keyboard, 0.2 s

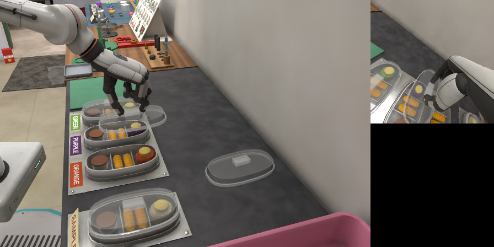R -152 450 793, 2 100 0, 96 -2 29, 25, tips 21 35 176, 21 99 177, 9 64 89, -14 61 80, -31 59 73. Base. Camera 563, 1 54 84, 100 -1 0

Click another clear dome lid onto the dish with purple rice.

> a36 f8 w3 x15
